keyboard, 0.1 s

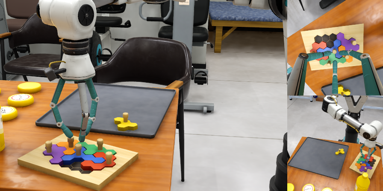R -151 406 894, 0 100 0, -42 -1 91, 29, tips 0 -21 200, 18 11 200, -18 10 199. Camera 478, 0 32 95, 100 -1 0

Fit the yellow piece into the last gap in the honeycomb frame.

> d9 r3 w19 e1 x1
